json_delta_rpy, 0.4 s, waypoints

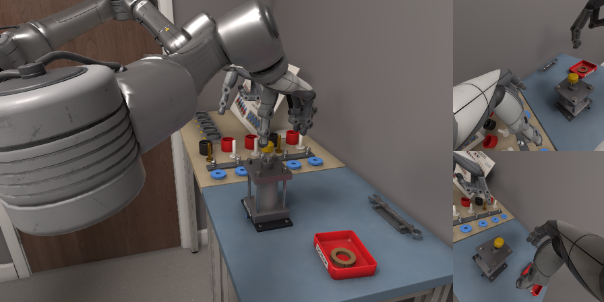R 694 -161 252, -2 10 -99, 94 35 2, 85, tips 10 1 134, 26 102 135, 7 101 135, -11 44 71. L 687 79 228, -4 -20 -98, -98 20 0, 73, tips 9 10 133, 16 -112 134, 7 -47 80, -11 -43 71. Base. Camera 444 -740 500, 21 89 -42, 97 -24 -2

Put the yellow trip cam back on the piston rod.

{"right": {"position": {"x": -4.0, "y": -74.4, "z": -2.5}, "rotation": {"roll": 5.0, "pitch": 2.6, "yaw": -6.9}, "grip": 1.00, "thumb": {"thumb_x": -2.0, "thumb_y": -11.0, "thumb_z": -1.0}, "index": {"index_x": -0.7, "index_y": 10.9, "index_z": -0.1}, "middle": {"middle_x": 0.0, "middle_y": 11.0, "middle_z": 0.0}, "ring": {"ring_x": 0.0, "ring_y": -0.6, "ring_z": 0.0}}, "left": {"position": {"x": -0.1, "y": -0.3, "z": 0.0}, "thumb": {"thumb_x": 0.2, "thumb_y": 0.1, "thumb_z": 0.0}, "index": {"index_x": 0.1, "index_y": 0.2, "index_z": -0.5}, "middle": {"middle_x": 0.0, "middle_y": 0.1, "middle_z": 0.0}, "ring": {"ring_x": 0.0, "ring_y": -0.1, "ring_z": 0.0}}, "base": {"forward": 0.2, "left": 0.0, "turn_left": 0.0}}
